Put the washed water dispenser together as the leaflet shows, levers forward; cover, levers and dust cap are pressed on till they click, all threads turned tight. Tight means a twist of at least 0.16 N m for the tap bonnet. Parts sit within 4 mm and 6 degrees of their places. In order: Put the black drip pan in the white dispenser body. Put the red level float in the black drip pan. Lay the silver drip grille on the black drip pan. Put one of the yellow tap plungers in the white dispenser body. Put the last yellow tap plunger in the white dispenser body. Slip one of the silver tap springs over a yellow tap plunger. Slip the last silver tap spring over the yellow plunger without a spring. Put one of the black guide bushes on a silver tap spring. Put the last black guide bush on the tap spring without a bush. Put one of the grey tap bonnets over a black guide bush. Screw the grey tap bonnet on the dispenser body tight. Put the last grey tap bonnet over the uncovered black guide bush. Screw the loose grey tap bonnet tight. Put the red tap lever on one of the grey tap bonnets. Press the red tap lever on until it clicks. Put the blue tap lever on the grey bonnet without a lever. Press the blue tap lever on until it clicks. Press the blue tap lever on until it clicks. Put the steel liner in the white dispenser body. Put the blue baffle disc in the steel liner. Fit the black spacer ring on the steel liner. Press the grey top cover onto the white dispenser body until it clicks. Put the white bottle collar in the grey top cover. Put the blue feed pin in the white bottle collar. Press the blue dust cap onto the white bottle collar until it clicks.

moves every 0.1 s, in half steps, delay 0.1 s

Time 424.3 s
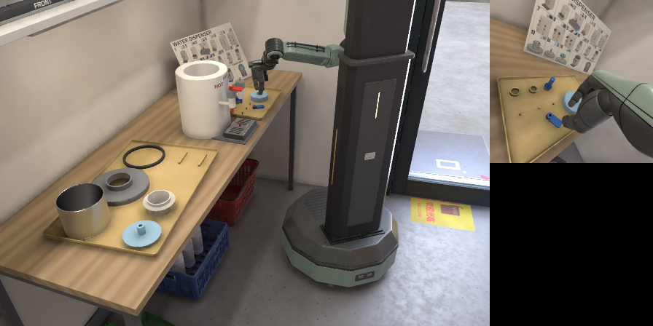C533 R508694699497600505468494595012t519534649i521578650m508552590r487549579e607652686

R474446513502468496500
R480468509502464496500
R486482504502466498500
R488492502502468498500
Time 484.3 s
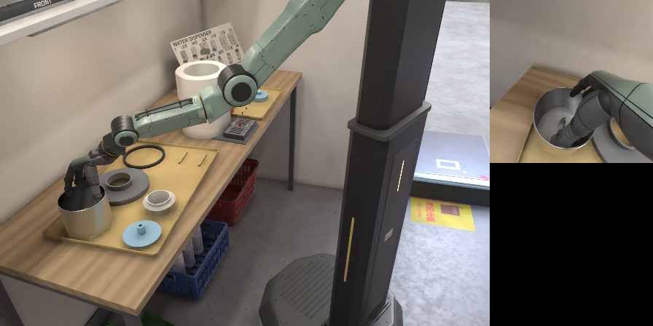C533 R372694505481593468413499550069t525492648i526608651m508552590r487548580e492621533

R508448508
R521446519
R531446531
R539450539
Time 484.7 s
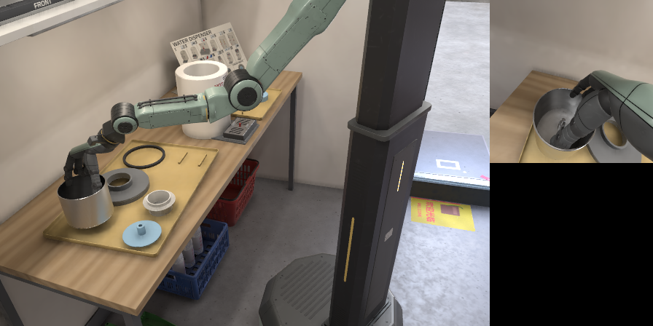C533 R374684507481593468414500550070t525491648i526607651m508552590r487548580e497626535

R547450549
R554448557
R560446564
R566444574
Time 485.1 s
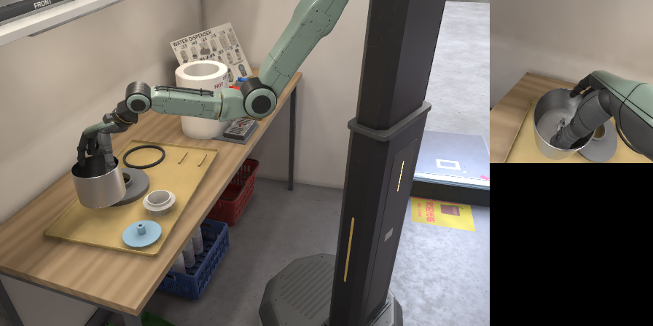C533 R384673517481593468414499550070t525491648i526607651m508552590r487548580e507635540

R568444582
R566444584
R566446586500500498500
R564448588
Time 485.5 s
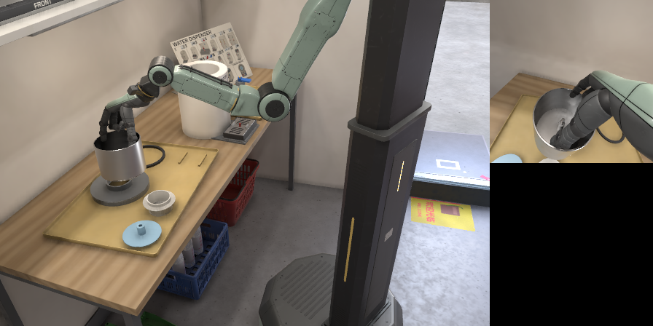C533 R397662532480593468414499550070t525491648i526607651m508552590r487548580e518642548

R562448590
R559448592
R557448595
R555450597
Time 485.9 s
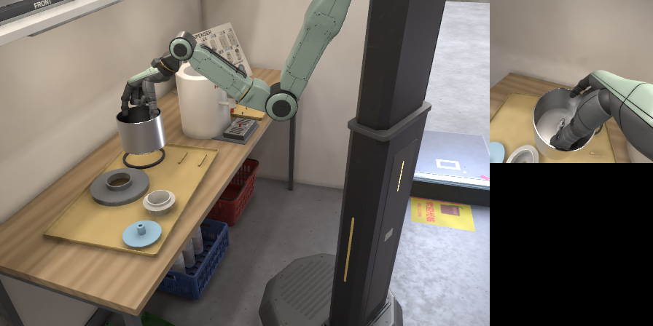C533 R413649554480593468414499551070t525491648i526607651m508552590r487548580e525644555

R553450601500502498500
R549452603
R547452605500500498500
R543454605
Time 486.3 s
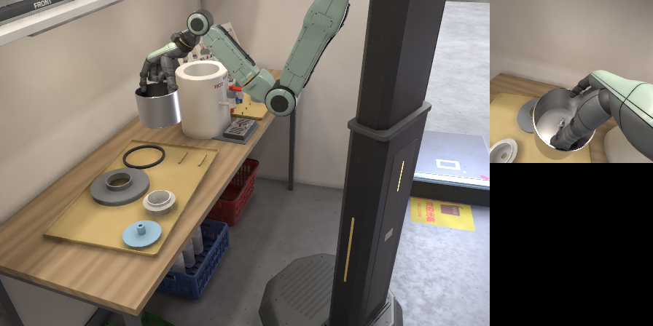C533 R424640573480593468414500551070t525491648i526607651m508552590r487548580e526644563

R539456607
R537458609
R535460611
R535462611500502498500
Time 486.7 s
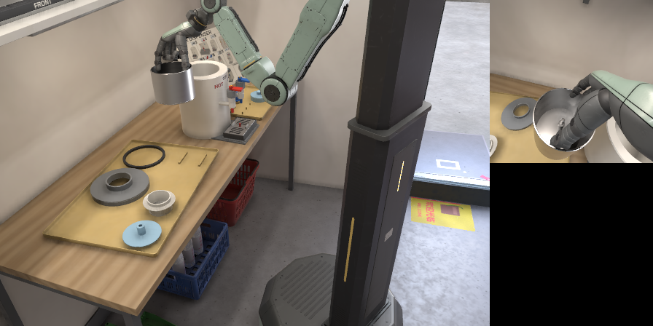C533 R434629599481593467414500551070t525491648i526607651m508552590r487548580e523641576

R533466613
R533470613
R533474613
R533476613
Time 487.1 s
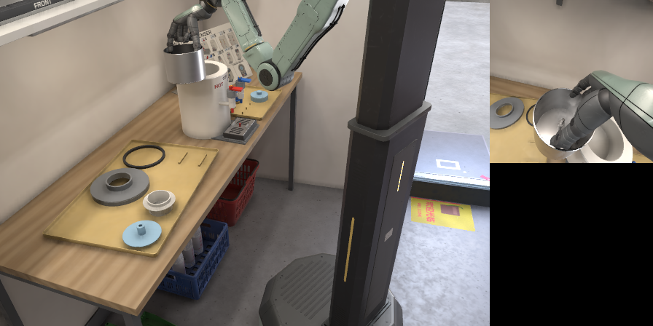C533 R442622625481593467414501551070t525491648i526607651m508552590r487548580e522634591

R533484609
R535496605
R530512587
R522526563
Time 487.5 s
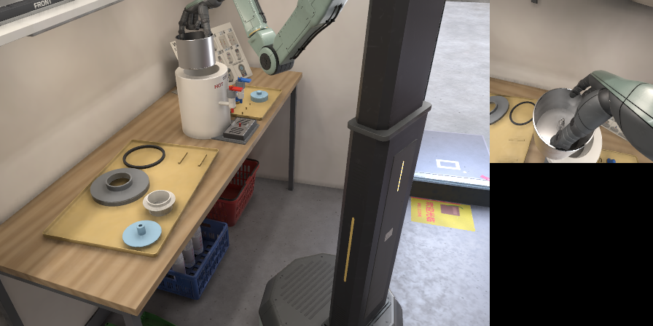C533 R450619649482593467414501551070t525491648i526607651m508552590r487548580e524627606

R513534536
R504532512502502500500
R500522500
R500508498
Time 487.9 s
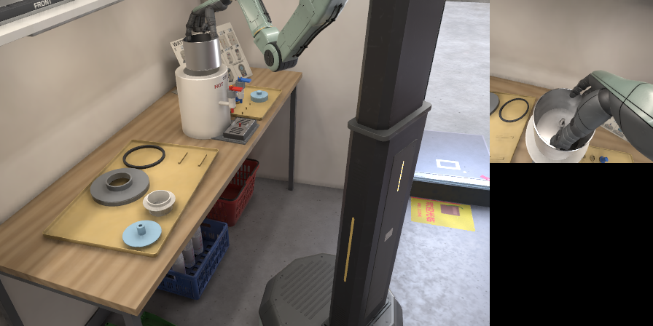C533 R453625659482593467414501552070t525491648i526607651m508552590r487548580e528627608

hold
hold
hold
hold
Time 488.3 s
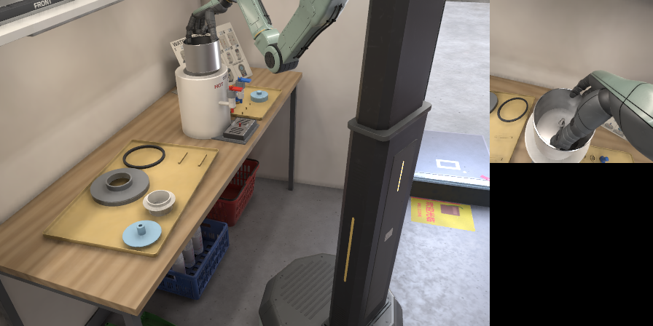C533 R453627659481593468415501552070t525491648i526607651m508552590r487548580e528628607

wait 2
R496500500502500500500
R492502500506500502500
R490502500506500502500
R490502500506500500500
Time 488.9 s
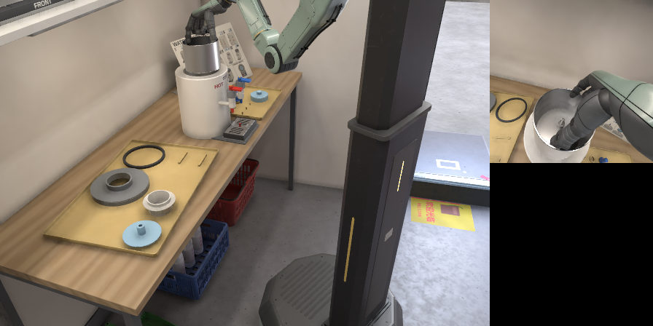C533 R452628659481593470415499552070t525491648i526607651m508552590r487548580e528628607

R494504500504500500500
R498508500
R500510500
R500508500
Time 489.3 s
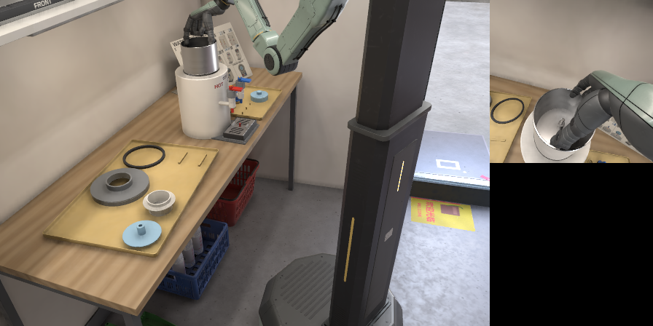C533 R450629659481594472415498552070t525491648i526607651m508552590r487548580e527629605

R500508500
R502510500
R502510500
R500508500
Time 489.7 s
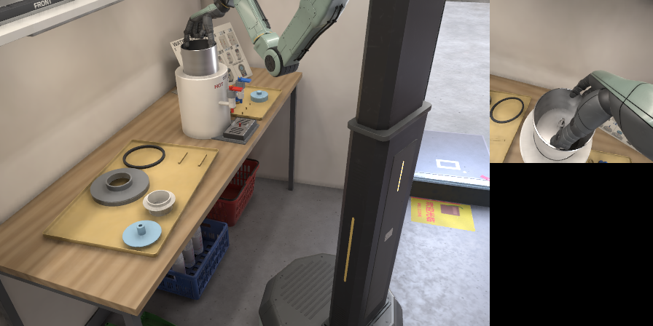C533 R450632659481594472415498552070t525491648i526607651m508552590r487548580e528630604

hold
hold
R502500498
R502516498
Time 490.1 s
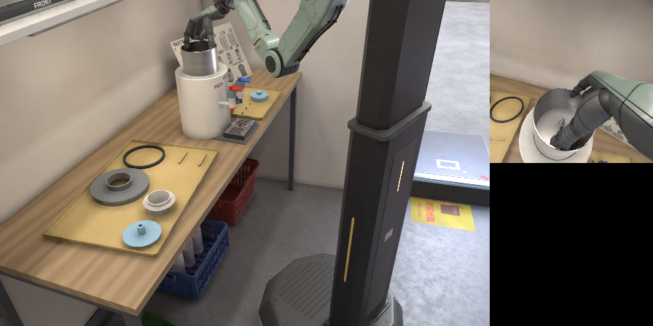C533 R450633659481594472415498552070t526491648i526607651m508552590r487548580e528630604

R500532500
R500538500
R502538500
R502538500
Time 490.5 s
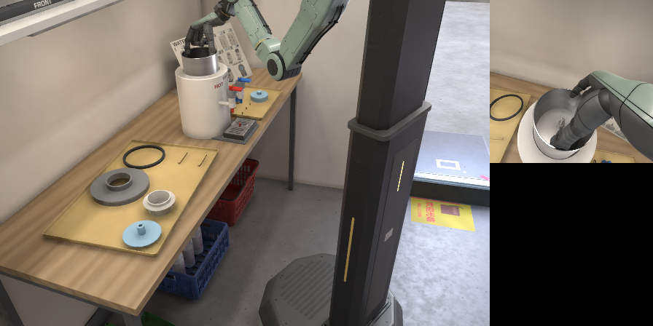C533 R450640659481594472415498552070t525491648i526607651m508552590r487548580e530632602

R500538500
R500538498
R502536498
R502532500
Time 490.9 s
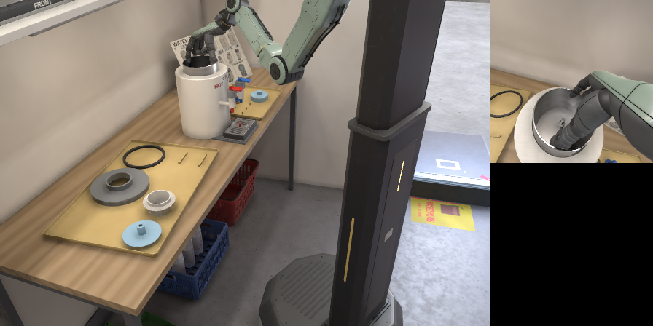C533 R450648659481594472415498552070t525491648i526607651m508552590r487548580e532635599

R502524500
R500512498
R500506498
hold
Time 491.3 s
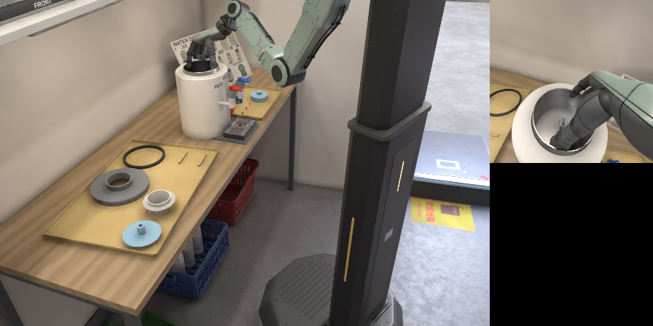C533 R451653659480594473415497552070t526490648i526607651m508552590r487548580e533636597

hold
R500504500500500500500
R502498498502500504500
R502494498502500504500
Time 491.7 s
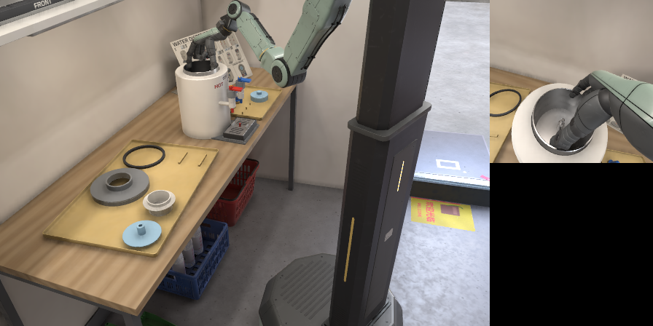C533 R451653659479594473415495552070t526490648i526606651m508552590r487548580e533636597

R502488500
R502486500
R500484500
R500486500
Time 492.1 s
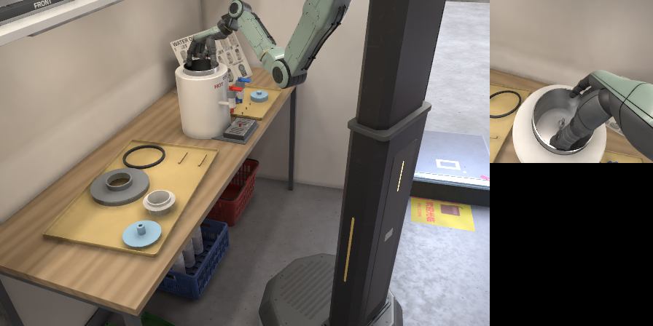C533 R451651659478594474415494552070t526490648i526606651m508552590r487548580e534637596

R500486500
R500486500
R500486500
R500488500
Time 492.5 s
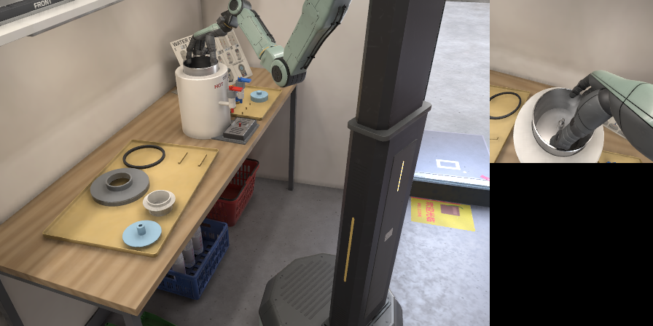C533 R451648659478594474415494552070t526490648i526606651m508552590r487548580e533636597

R500488500
R502488500
R502486500
R500486500
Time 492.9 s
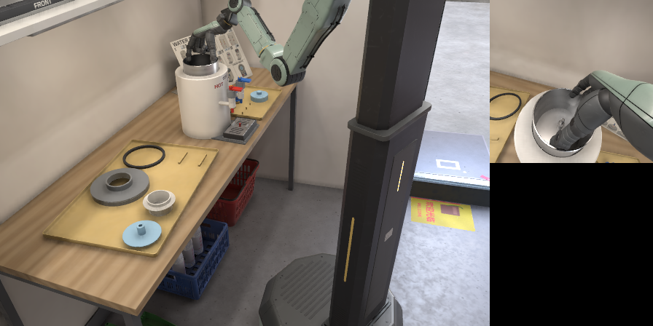C533 R451646659478594474415494552070t526490648i526606651m508552590r487548580e533635598

R500486500
R500486500
R500486500
R500488500
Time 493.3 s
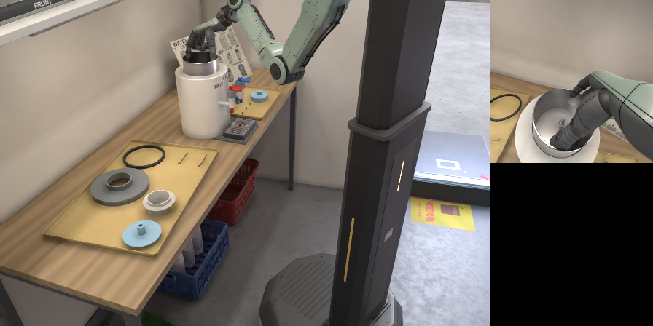C533 R451643659478594474415494552070t526490648i526606651m508552590r487548580e532635599

R500488500
R502486498
R502486498
R500488500
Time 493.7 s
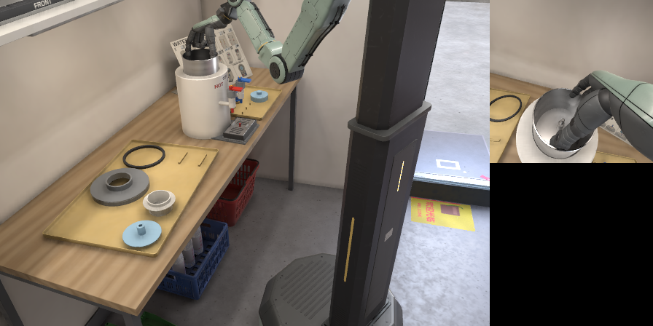C533 R451641659478594474415494552070t526490648i526606651m508552590r487548580e532634600

R500488500
R500488500
R500486500
R500486500
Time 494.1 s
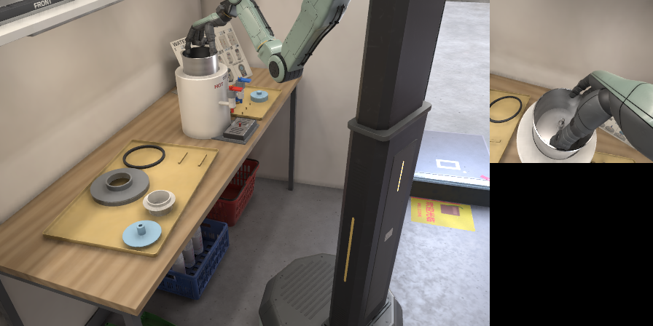C533 R451639659478594474415494552070t526490648i526606651m508552590r487548580e531633600

R500486500
R502486500
R502486500
R500488500
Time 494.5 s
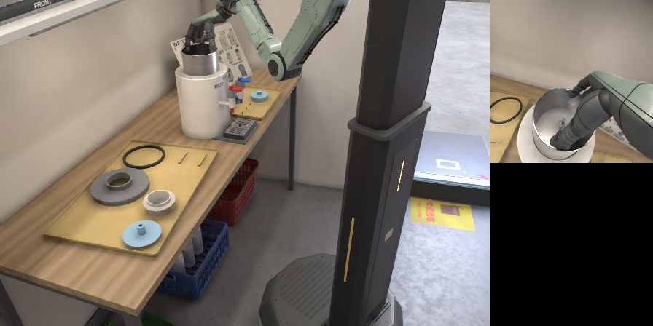C533 R451636659478594474415494552070t526490648i526606651m508552590r487548580e531633601

R500488500
R500488498
R500488498
R500486500
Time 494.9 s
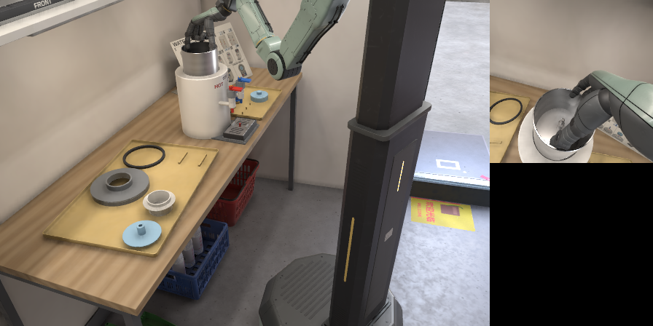C533 R451634659478594474415494552070t526490648i526606651m508552590r487548580e530632602

R502486500
R502490500
hold
R500500500
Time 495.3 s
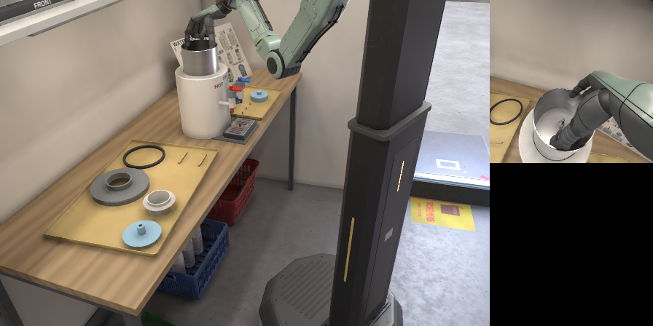C533 R451632659478594474415494552070t526490648i526606651m508552590r487548580e529631603

R500506500
R500510500
R500510500
R500510500
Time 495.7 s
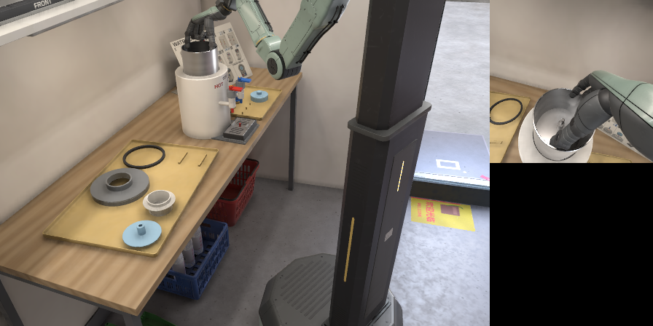C533 R451633659478594474415494552070t526490648i526606651m508552590r487548580e530631603

R500510500
R502510498
R502508498
R500508500
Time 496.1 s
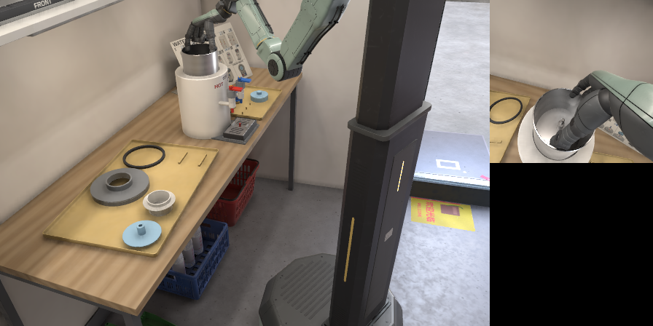C533 R451636659478594474415494552070t526490648i526606651m508552590r487548580e530632602

R500510500
R500510500
R500508500
R502508500
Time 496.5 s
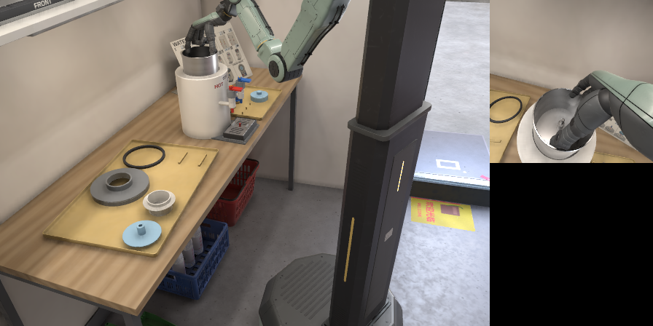C533 R451638659478594474415494552070t526490648i526606651m508552590r487548580e531633601

R502508500
R500508500
R500510500
R500510500
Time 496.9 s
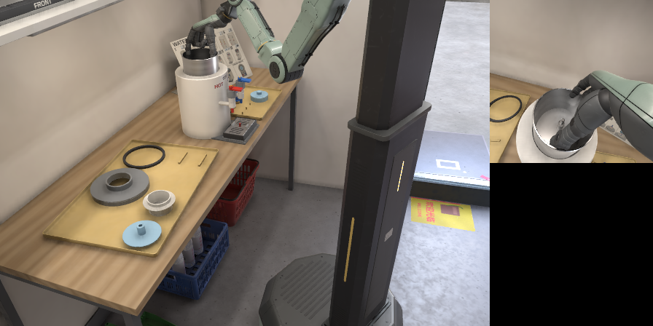C533 R451641659478594474415494552070t526490648i526606651m508552590r487548580e531634600

R500510500
R502510498
R502510498
R500508500
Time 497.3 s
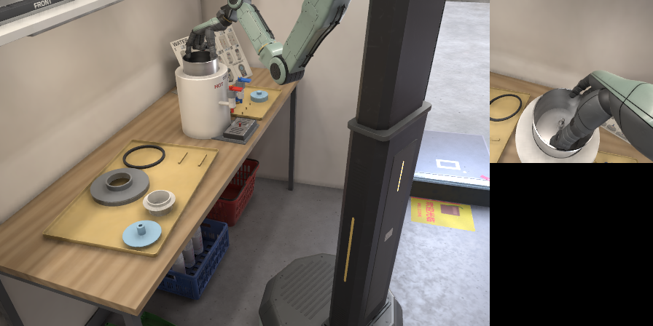C533 R451644659478594474415494552070t526490648i526606651m508552590r487548580e532635599

R500508500
R500508500
R500508500
R502508500
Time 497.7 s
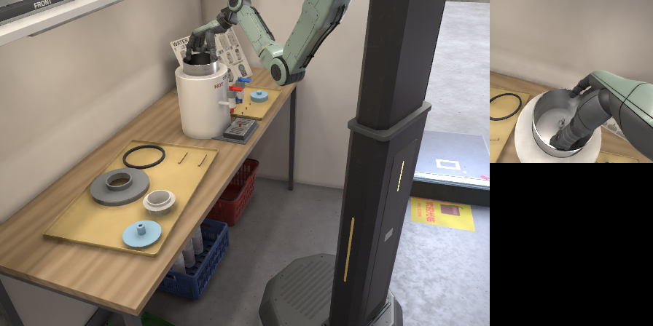C533 R451646659478594474415494552070t526490648i526606651m508552590r487548580e533635598

R502510500
R500510500
R500510500
R500510500
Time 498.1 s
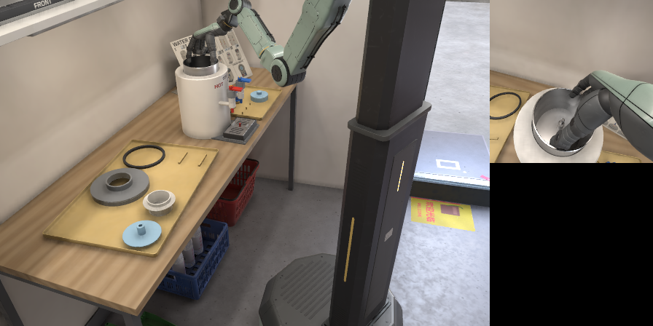C533 R451648659478594474415494552070t526490648i526606651m508552590r487548580e533636597

R500508500
R502508498
R502508498
R500508500
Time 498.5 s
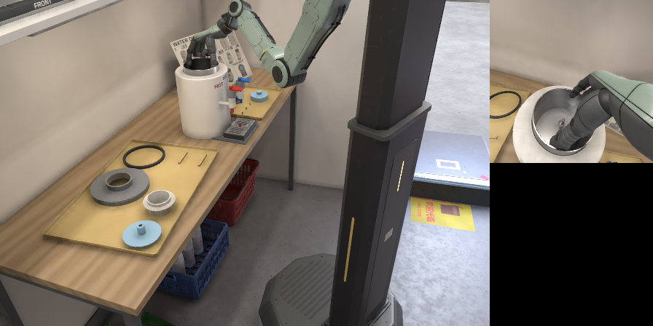C533 R451651659478594474415494552070t526490648i526606651m508552590r487548580e534636596

R500508500
R500510500
R500510500
R500506500
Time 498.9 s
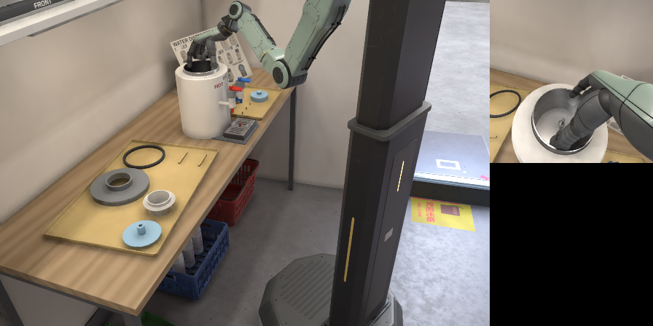C533 R451653659478594474415494552070t526490648i526606651m508552590r487548580e534637596

R500498500
hold
hold
hold
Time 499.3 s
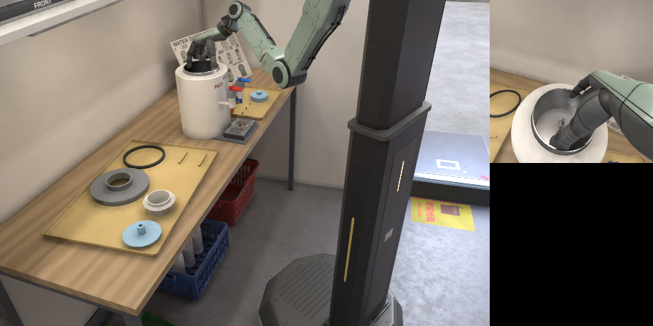C533 R451653659478594474415494552070t526490648i526606651m508552590r487548580e534637596

hold
hold
Rt504485495i502507499
Rt507502501i503499499
Rt505503501i502500499
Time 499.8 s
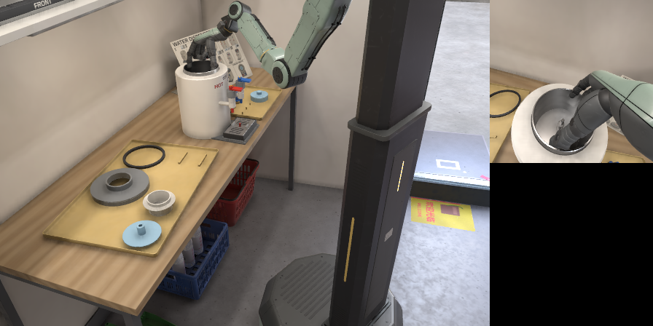C533 R451653659478594474415494552070t528489648i527605651m508552590r487548580e534637596

Rt501504501
R500502498t495502501i501500500
Rt493501500
Rt494501500
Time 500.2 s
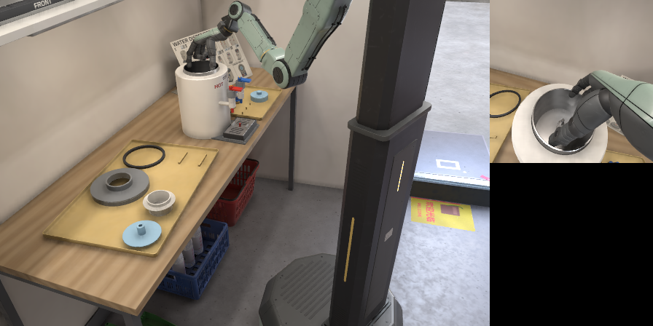C533 R451653659478594474415494552067t528492649i529605651m508552590r487548580e534637596

hold
Ri501500500
hold
hold
R500484500
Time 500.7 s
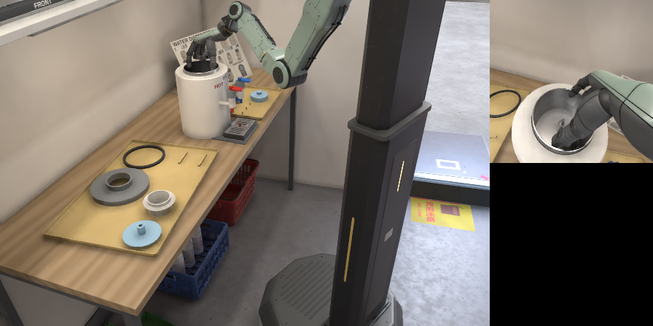C533 R451653659478594474415494552066t523494649i530604651m508552590r487548580e534637596

R500470500
R500466500
R502468500
R500480500
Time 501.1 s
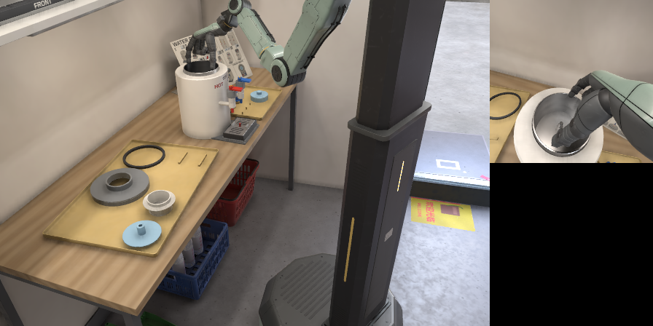C533 R451648659478594474415494552066t523494649i530604651m508552590r487548580e533636597

hold
hold
hold
R495490474t496501500i492500500
R488480444t496504499i490496499
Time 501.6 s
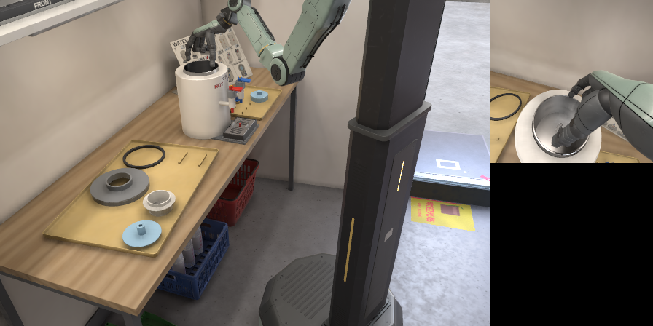C533 R451646659478594474415494552066t523494649i530604651m508552590r487548580e533635598

R482478416t497508499i492492499
R475480395t499510500i497490500
R473490385t500510500i499490500
R473502385t500510500i500490500
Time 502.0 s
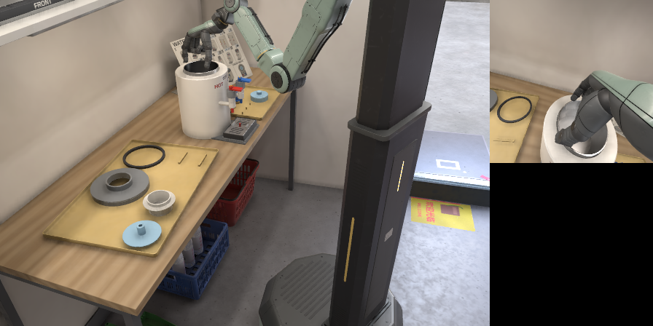C533 R447641642477594475415494552054t519502649i520597650m508552590r487548580e532639589

R473514385502498498500t500511500i500495500
R473522385504498498500t500511500i500495500
R473528385506500496500t500511500i500495500
R475534385506500496500t500511500
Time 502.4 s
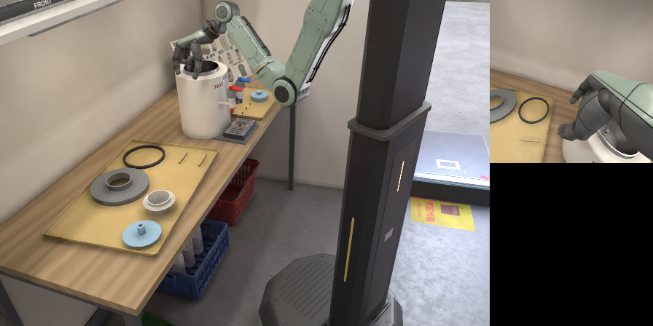C533 R441644616479595477415494552036t519515649i520588650m508552590r487548580e534645574

R475538387506498496500t500501500i500499500
R475540389508498496500t501505499i501492498m500500499r500500499
R475542389508500494500t500501500i500499500m500501500r500500501
R477544389508500494500t500504500r500500501
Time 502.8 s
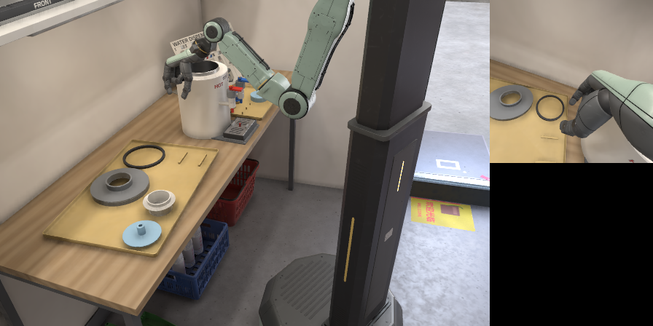C533 R435652591482597483414494551025t520523648i520583650m508552589r487548579e538648561

R477544389508498496500t499504501m500500501
R477544387508500496500t500509499i501492499m500500499r500500498
R479544389510500494500t500501500i499500500m499500500r500500499
R479542389510498494500t500499500i499502500
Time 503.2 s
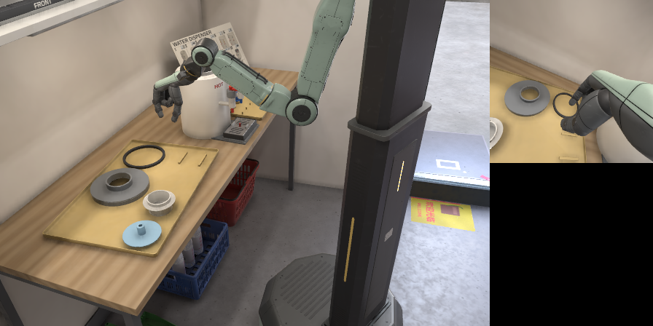C533 R430662566487599489414494551018t519529649i520581650m508553589r487548580e541649553

R477540387508498494500m500500501r500500501
R479540387508500494500i500502500
R479538387510500496500
R479538385508498496500
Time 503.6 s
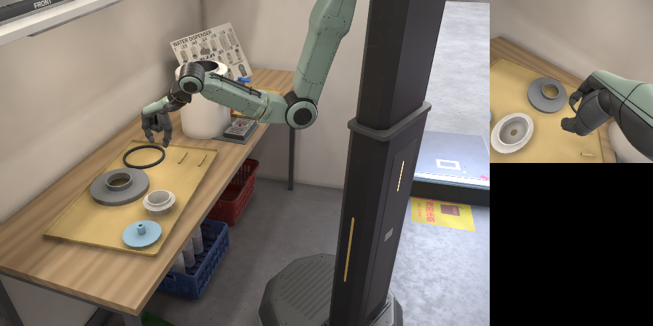C533 R425671541492600497414495551020t519529649i520583650m508553590r487548580e536648546

R481536384508498496500
R481536386508500496500
R481538386506500496500
R483540388506500496500
